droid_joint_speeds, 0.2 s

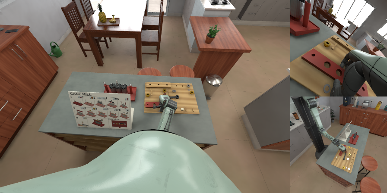R joints 10 8 85 16 -58 -23, 630 -22 8, 1 5 -100, 99 17 2, 27, tips 22 24 129, 23 87 130, 8 52 82, -14 49 73. Torso joints 797. Base. Head 11 56. Camera 98 13 906, 55 11 -83, 19 -98 0

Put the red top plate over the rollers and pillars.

[0.00, 0.00, 0.00, 0.00, 0.00, 0.00, 0.90, 0.000, 0.000, 0.000, 0.000, 0.000, 0.000, 0.000, 0.000, -0.008, 0.000, 0.005, -0.010, 0.000, 0.000, 0.000, 0.00, 0.00, 0.00]
